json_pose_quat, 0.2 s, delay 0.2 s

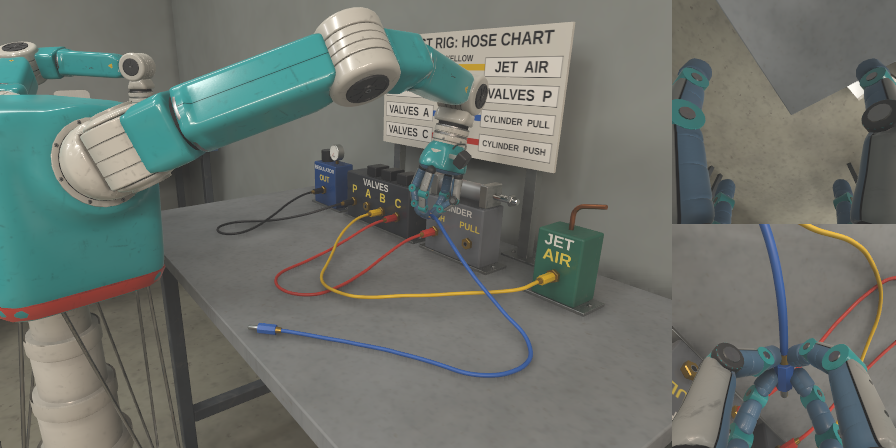R 494 -459 130, -24 11 -97, -3 99 12, 13, tips 0 -11 121, 11 0 121, 0 16 122, -15 0 122. L 370 326 171, 0 0 -100, 0 -100 0, 126, tips 0 73 123, 73 0 123, 0 -73 123, -73 0 123. Base. Camera -237 -903 385, 70 64 -31, 67 -74 -1
{"right": {"position": [0.494, -0.459, 0.130], "rotation": [0.118, 0.023, -0.991, -0.057], "gripper": 0.013, "thumb": [0.000, -0.011, 0.121], "index": [0.011, 0.000, 0.121], "middle": [0.000, 0.016, 0.122], "ring": [-0.015, 0.000, 0.122]}, "left": {"position": [0.370, 0.326, 0.171], "rotation": [0.002, -1.000, -0.002, 0.000], "gripper": 0.126, "thumb": [0.000, 0.073, 0.123], "index": [0.073, 0.000, 0.123], "middle": [0.000, -0.073, 0.123], "ring": [-0.073, 0.000, 0.123]}, "base": [0.000, 0.000, 0.000]}

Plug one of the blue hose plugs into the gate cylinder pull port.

{"right": {"position": [0.499, -0.464, 0.110], "rotation": [0.016, -0.221, -0.972, -0.072], "gripper": 0.000, "thumb": [0.000, 0.012, 0.104], "index": [-0.020, 0.000, 0.095], "middle": [0.000, -0.019, 0.095], "ring": [0.019, 0.000, 0.095]}}
